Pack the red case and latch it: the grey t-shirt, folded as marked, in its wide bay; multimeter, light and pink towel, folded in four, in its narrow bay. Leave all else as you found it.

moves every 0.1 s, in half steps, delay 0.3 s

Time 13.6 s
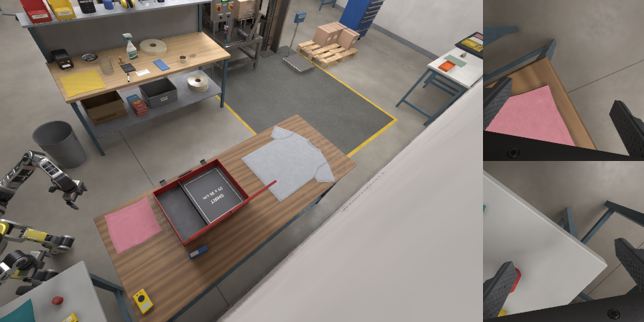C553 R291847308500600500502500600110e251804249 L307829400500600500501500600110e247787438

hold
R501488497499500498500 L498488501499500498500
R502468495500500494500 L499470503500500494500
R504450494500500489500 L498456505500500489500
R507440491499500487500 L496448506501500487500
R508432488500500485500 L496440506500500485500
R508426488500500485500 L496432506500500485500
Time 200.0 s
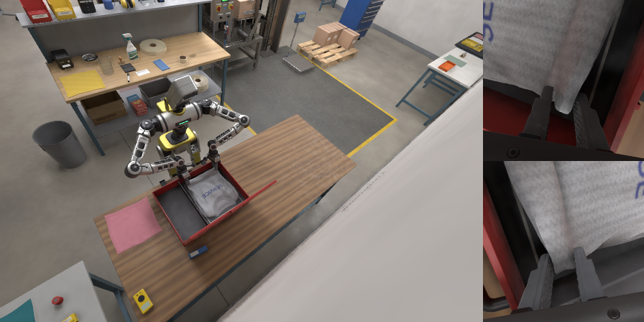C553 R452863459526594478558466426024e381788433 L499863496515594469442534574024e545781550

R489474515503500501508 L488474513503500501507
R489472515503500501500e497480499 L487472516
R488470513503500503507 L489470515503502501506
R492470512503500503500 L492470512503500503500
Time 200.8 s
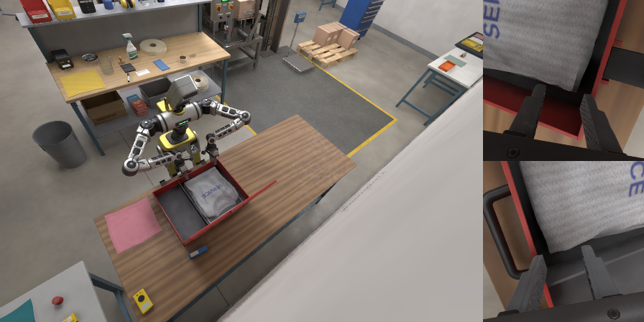C553 R448850465524595480559469425045e379782432 L495850501514595472442531575044e545774552

R500468500500492504505 L499470498504506500504
R499468498500492504500 L499468498504508499500
R499468498500490504505 L499468498504510499504
R499468496500488504500 L499468496504514499500
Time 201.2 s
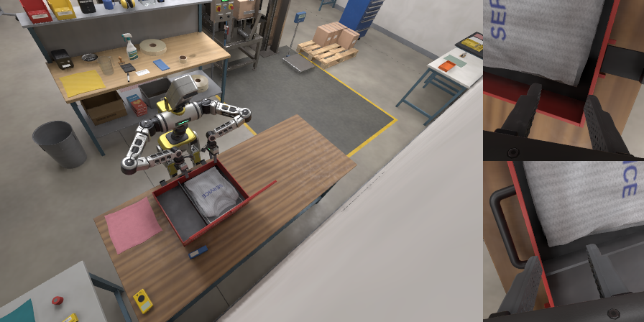C553 R447843465523596482562471427056e378778432 L494843501512596474444529578053e545769553

R499468496498486505506 L500468496505516496504
R500468494498484505500 L500468496505516496500
R500468494498482505505 L500468494505516496504
R500468494498480505500 L500468494505518496500
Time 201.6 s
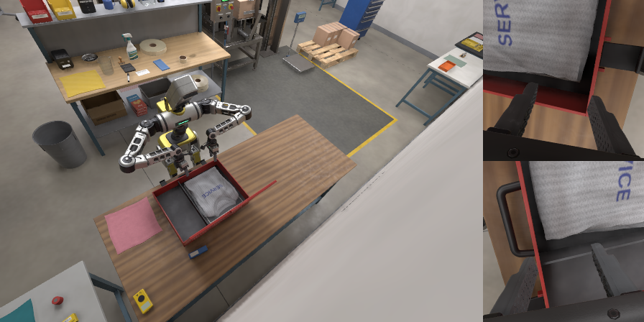C553 R447836464521596483569473432067e377773432 L494836501511596475451527583061e545764554

R501468493499478507505 L500468494505522496503
R501466491497478508500 L501468491507524495500e494474500
R500466489497476508506e497474503 L503466490507524495504e491474499
R502466488496474506500 L502466488507526495500e494478500
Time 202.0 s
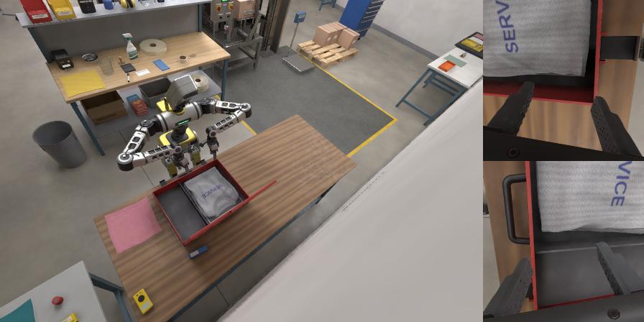C553 R447829463519597484579475444077e376769433 L494829500511597477464525590068e544759554

R504466488496472506505 L504466488507528495503
R505466485495470509500 L503466486506530493500
R504466483495468509506 L504466483506532493503
R504466483497468508500 L504466483507532495500
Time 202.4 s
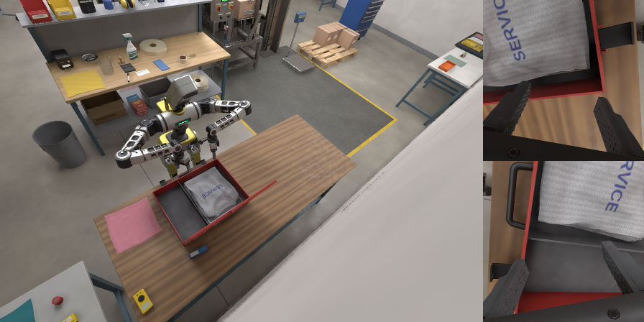C553 R447821460517597485589478461088e375764434 L495822497511597480484521596075e543754554

R504468483497468508504 L506466483507532495500
R506470483497470508500 L506470483506530493500
R506472483495470509504 L506472483506530493504
R508472482496470506500 L508472482507530495500
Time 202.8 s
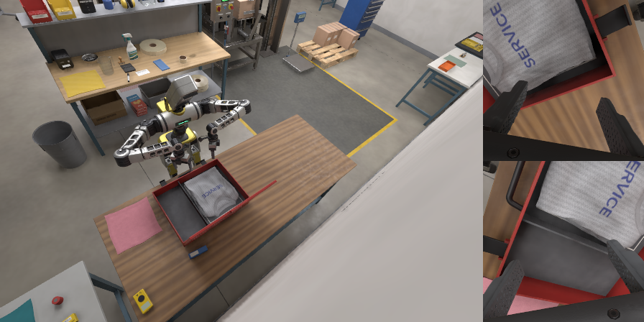C553 R448814457514598486597483484098e375761434 L496814494510598482508517598078e541751553

R507472480496472506504 L508472482505528496500
R507474480497472508500 L508474482504528494500
R507474480497470508504e505486502 L507474480507530495503
R509474479496470506500 L509474479507530495500
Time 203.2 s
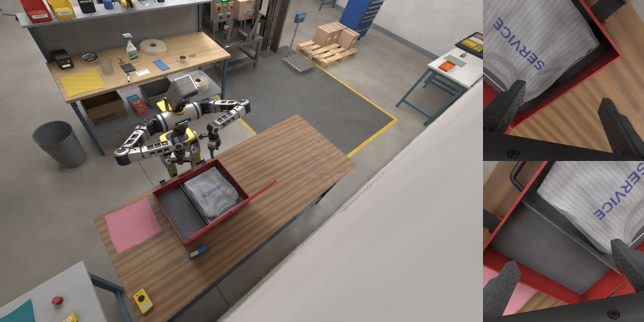C553 R450807453513598486599488508106e376759435 L497807490511598485531511594082e540749552

R507480484497478503500 L507480484503522497500
R504490494499490503500 L504490494501510497500
hold
hold
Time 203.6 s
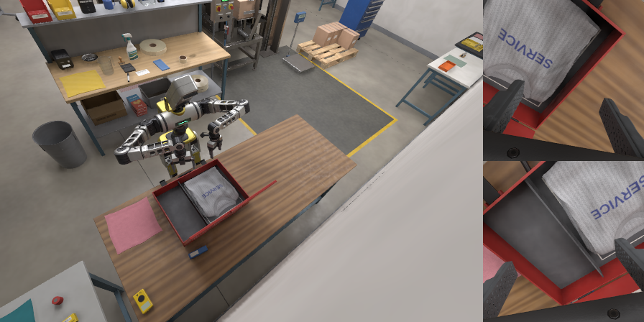C553 R451802448511598486595494529110e377756435 L499802486511598486552506585085e539748549

hold
R497494486500514496500 L512492513e503492518
R492488475501530493500 L525482524
R491486473501534491500 L529476529
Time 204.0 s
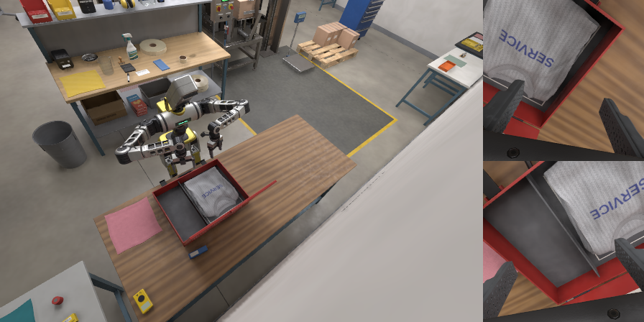C553 R452801448510599486595495532110e378756435 L499801485511598486554505584085e538747549

R494488474501534491500 L529476529
R493488473501534493500 L531478529
R493486471501532493500 L531480529
R493486473503532490500 L529478529
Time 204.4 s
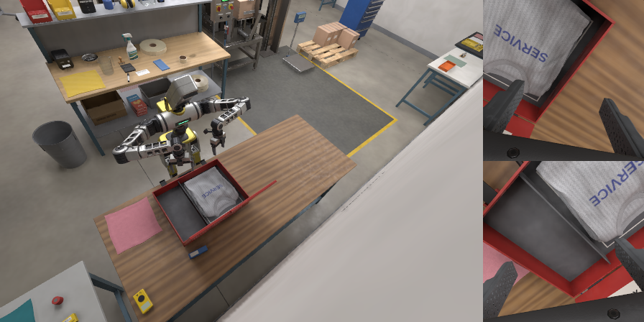C553 R450799443512598484599489512110e375756435 L504797490511598486554506584085e540746555

R491486473503534490500 L528476527
R491486473503534490500 L528478527
R493486473503532490500 L529478529
R493486473503532492500e487492505 L529478529501500502500
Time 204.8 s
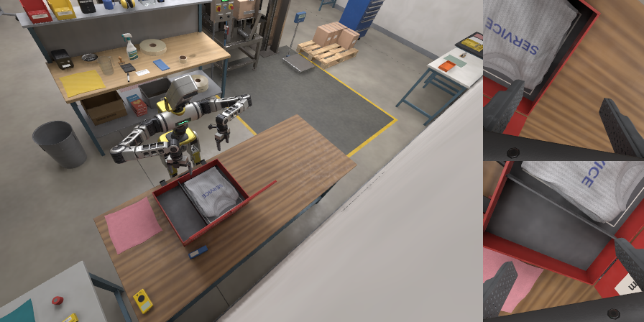C553 R449796437515597483598483486110e371756436 L511792497511598486554506584085e542747564

R493486473503532492500 L531478529
R492488475503532490500 L531478529
R491488473503534490500 L529478529
R493486473503534490500 L528478527e498500533
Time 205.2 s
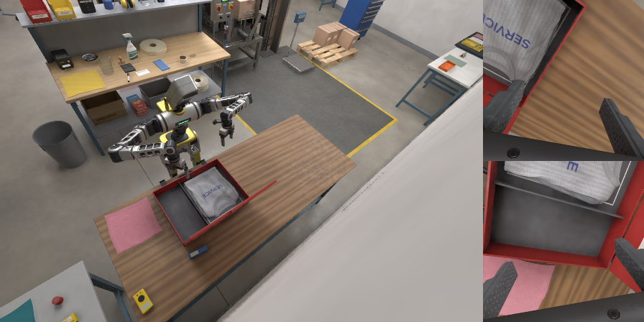C553 R447792431516597481589477461110e368756437 L517787503510598486554506584085e544748572

R493486473503532490500 L530478527
R493486473503532490500 L531478529
R491486473504532490500 L529476529
R491486473504532490500 L529478529500498500500
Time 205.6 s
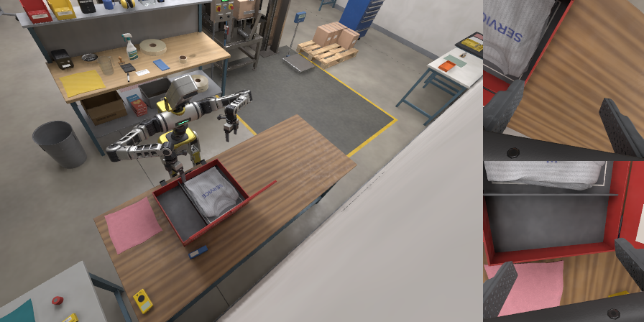C553 R446790425519596479575472440110e366755437 L524782509510598486554506584085e544750580

R493486473504532490500 L529478529
R493486473504532490500 L529478529
R493486473504532490500 L531478529
R491486473504532490500 L530478527
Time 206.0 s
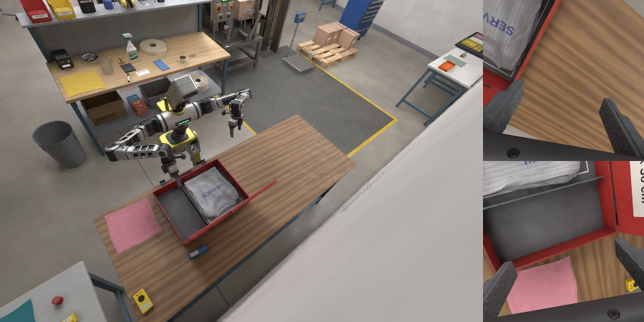C553 R444787419521595477555469422110e364756438 L530777516510598486553506585085e544751586

R492488475504528490500 L528478526
R496494484501518493500 L516486517
hold
hold
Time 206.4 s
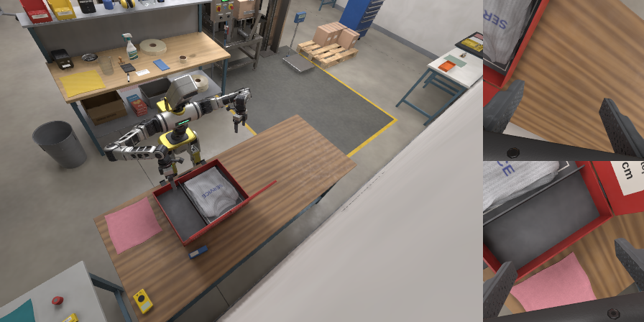C553 R442783413523594476532469410110e363756438 L537772522510598486553506585085e543753591

R500500500
R500500500 L500502500
R500504500e499500503 L500506500e497502503
R500514500e499510503 L500514500e497510503
R500524500e500524500 L500524500e500524500
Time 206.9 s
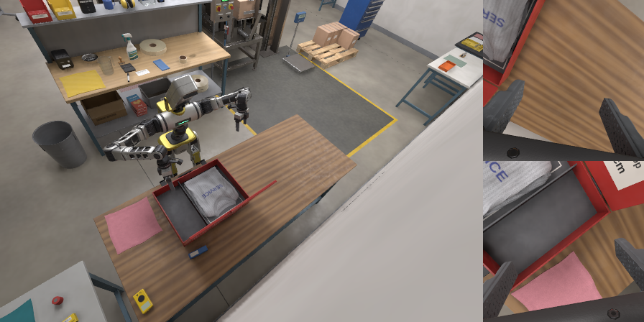C553 R442783412523594475526469409110e362756438 L538771524511598486553506585085e543753593

R500534500e500534500 L500534500e500534500
R500544500e500540500 L500544500e500542500
R500550500e498544501 L500550500e501546502
R500550500e497546499 L502550499e501546502
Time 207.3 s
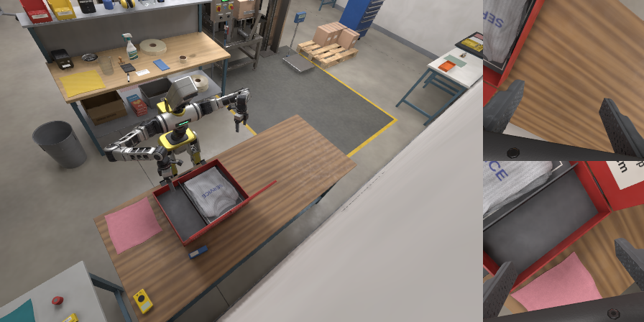C553 R442786412523594475527469409110e362758439 L538774524511598486553506585085e543756593

R500546500e500544500 L500544500e500542500
R500540500e500542500 L500540500e500540500
R500540500e500540500 L500540500e500540500
R500542500e500540500 L500542500e500540500
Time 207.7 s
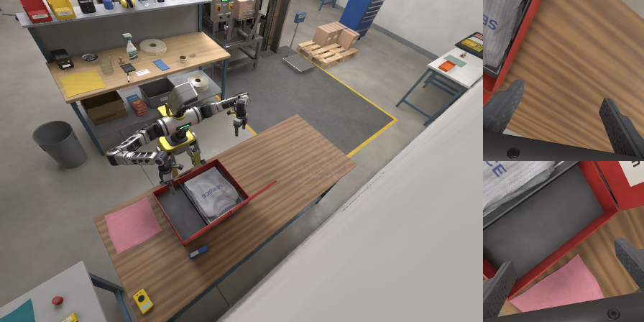C553 R442795412523594475527469409110e362768439 L538783524511598486553506585085e543766593

R500540500e500540500 L500540500e500540500
R500540500e500540500 L500540500e500540500
R500538500e500540500 L499538498e499538498
R500540500e500540500 L500540500e499540498
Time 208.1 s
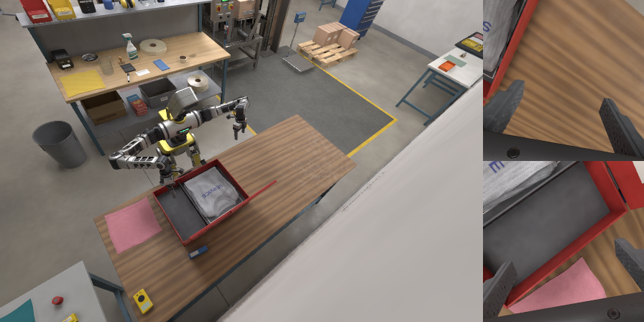C553 R442806412523594475527469409110e362777439 L538794524511598486553506585085e543775593

R500540500e500540500 L500540500e500542500
R500542500e500542500 L500542500e500542500
R500540500e500542500 L500542500e500542500
R500540500e502542499 L500540500e500540500
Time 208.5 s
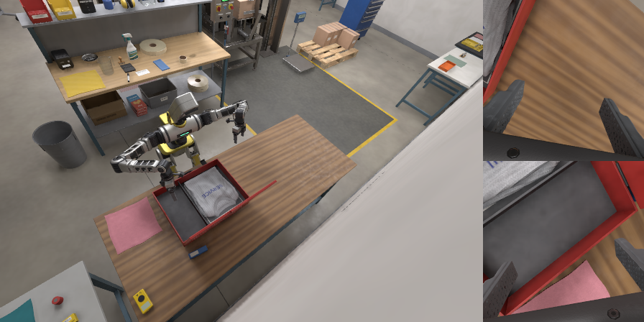C553 R442815412523594475527469409110e362786439 L538803524511598486553506585085e543784593

R500540500e500540500 L500540500e500540500
R500540500e500540500 L500540500e500540500
R500540500e500540500 L500540500e500540500
R500540500e500540500 L500538500e500540500
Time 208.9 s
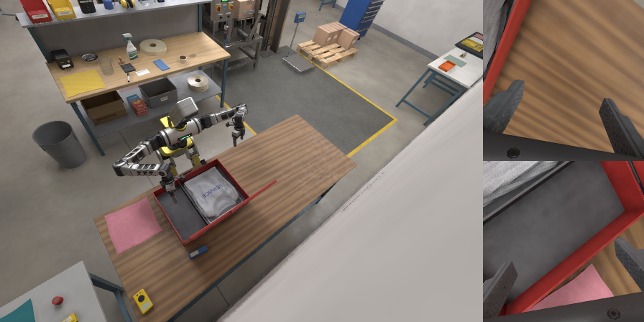C553 R442824412523594475527469409110e362796439 L538812524511598486553506585085e543793593

R500538500e500540500 L500538500e499540498
R500532500e503538501 L500532500e499538496
R500522500e503528501 L500522500e499528496
R500512500e502514499 L500510500e499514498
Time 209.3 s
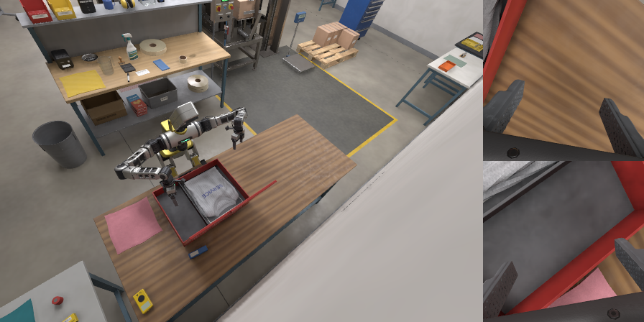C553 R442833412523594475527469409110e362804439 L538821524511598486553506585085e543802593

hold
hold
hold
hold
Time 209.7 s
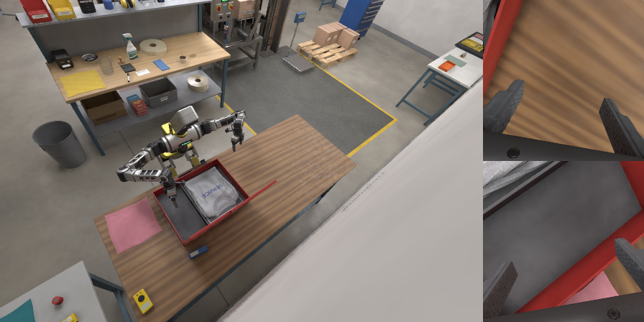C553 R442838412523594475527469409110e362811439 L538826524511598486553506585085e542808593

hold
B499500498
B498500494
B497500487
R500500500 B495500479
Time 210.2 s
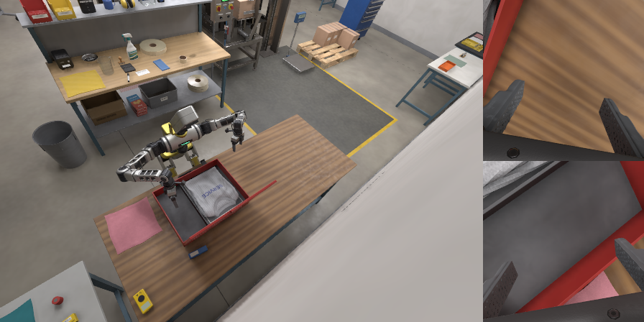C553 R442838412523594475527469409110e362810439 L538826524511598486553506585085e543808593

B493500472
R498500501 L497500499 B492500465
B490501459
B489501453
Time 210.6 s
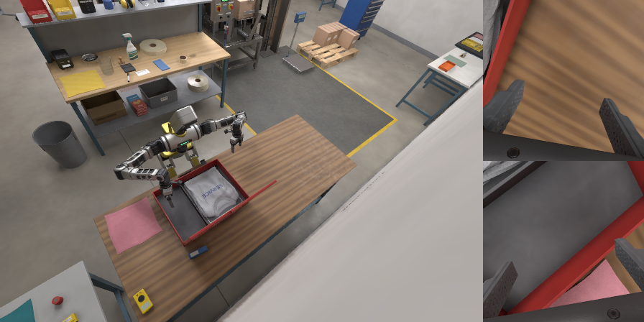C553 R434838412522594474522469408110e357811442 L536826519510598486557506582085e543808589

B487501447
B486500442
R498500501 B485500437
B484501433
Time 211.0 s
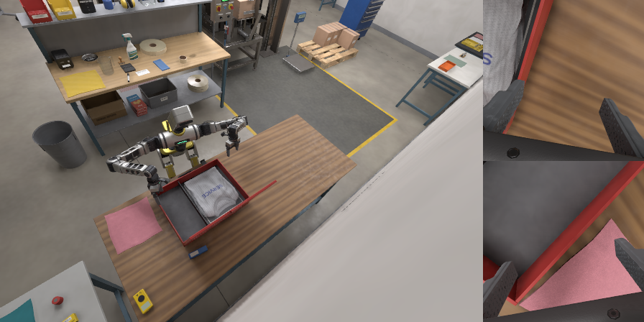C553 R413838416518594471510469406110e342811455 L528826508508598485567506574085e545808577

L499500498 B483502429
B482502425
B482501422
R498500501 B481501420
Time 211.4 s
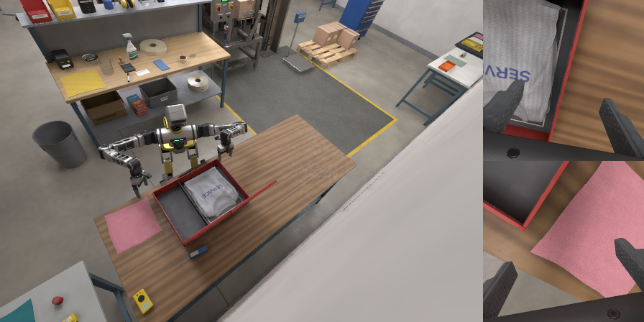C553 R383838426512594468491469405110e321811478 L514826494505599483581506559085e544808559

B481501419
B480502418
B480502418
L500500500500502500500 B480501418
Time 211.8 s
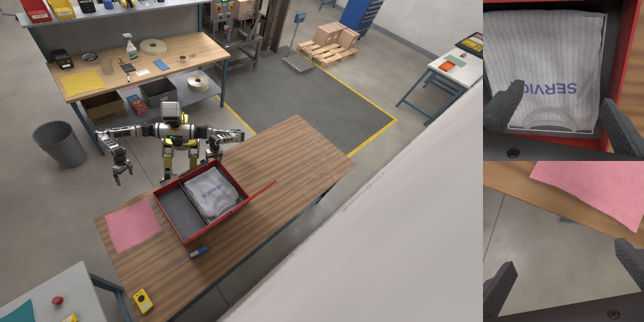C553 R354838444505594466471469410110e303811511 L496826482501599483591506541085e539808537

L500500500 B481501419
B481501420
B482502422
B482502425
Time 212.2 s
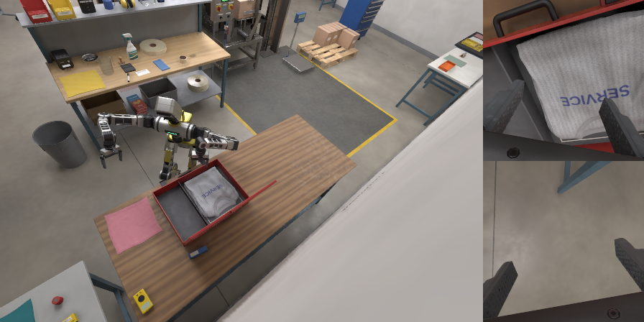C553 R321838476495594466447469421110e292811550 L469826472496599483599506512085e527808515

B483501429
B484501433
B485501437
L502500499 B486501441
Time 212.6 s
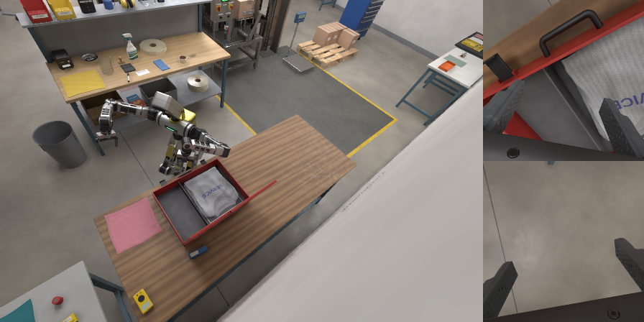C553 R303838509487594468430469436110e292811588 L445826470492599485599506489085e512808498

B487500447
R499500498 B489500453
B490500459
R501500497 L502502499 B492501465
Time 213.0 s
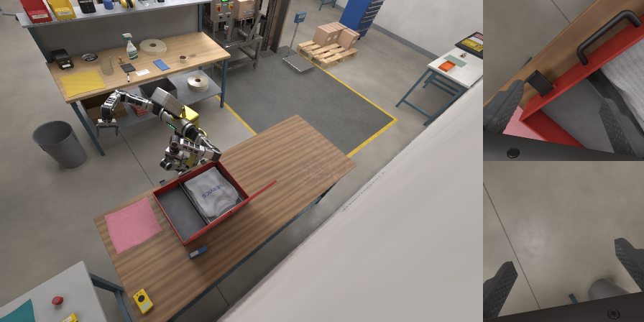C553 R294838538482594471419469451110e298811619 L426826473490599487595506470085e496808488

B493500472
B495500479
L500500500500498500500 B497500486
R501500497 L502500499 B499500492
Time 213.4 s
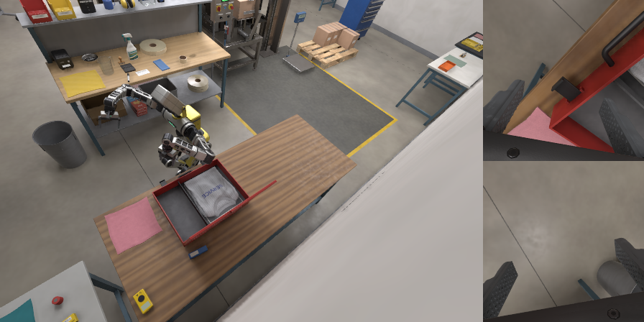C553 R291838557478594473413469461110e306811638 L415826477488599488591506459085e485808482

B503500498
B511500500
R497502499 B521500501
B532500500
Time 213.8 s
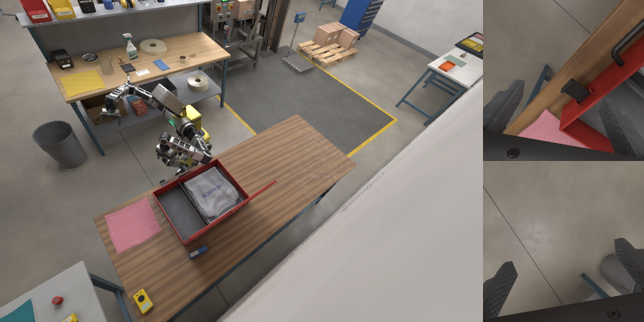C553 R291838562477594474412469464110e309811644 L411826478488599488590506456085e481808481

B542500500
B550500500
B556500500
B561500500
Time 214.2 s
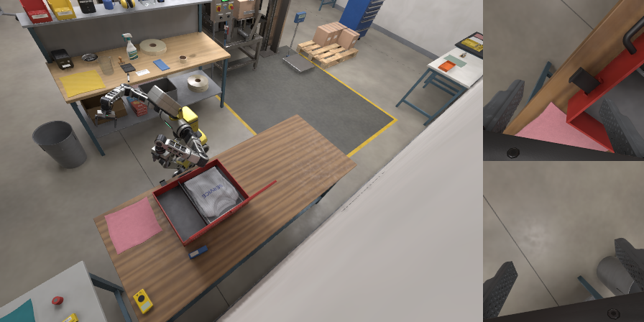C553 R283838555477594474412469464110e303811638 L404826471487598488590506456085e475808475

B564500501
B566500501
B565500500
B563500500
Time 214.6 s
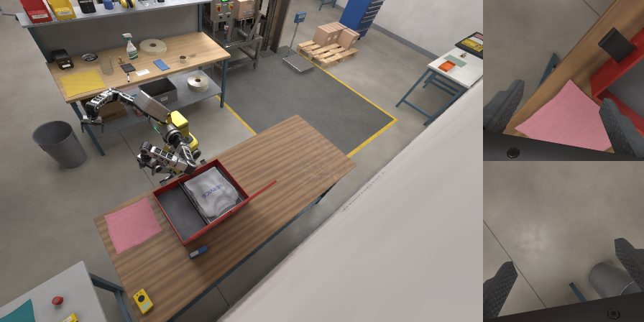C553 R267838540477594474412469464110e285811622 L388826455488598488590506456085e457808458

B559500500
B554500501
B546500501
B538500500
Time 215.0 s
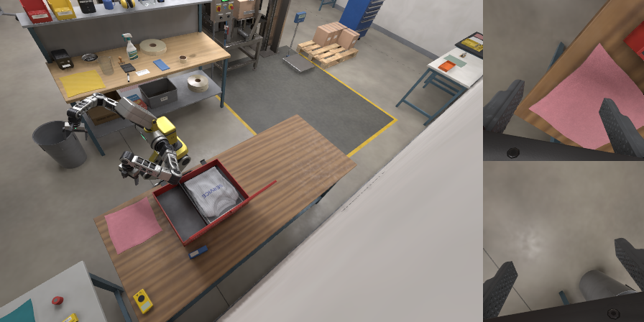C553 R246838519477594474412469464110e264811601 L367826435488599488590506456085e436808438

B528500500
B518500500
B508500500
B502500503
